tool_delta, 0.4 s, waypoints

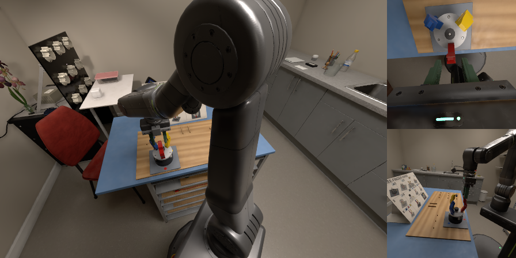R -151 466 422, -1 100 0, 96 1 26, 40. Base. Head 31 43. Camera 675, 0 68 73, 100 0 0

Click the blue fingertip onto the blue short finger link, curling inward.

R502578499500500527502 B500500500
